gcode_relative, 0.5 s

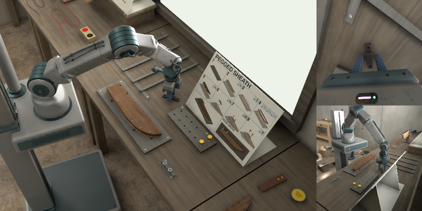R 604 -21 818, 0 -1 -100, 67 74 -1, 36. Base. Camera 106 -1191 2190, 23 62 -75, 94 -35 -1

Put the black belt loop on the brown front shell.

G91 G1 X-0.4 Y-0.7 Z2.4 A-0.2 B-0.4 C0.0 S0.0
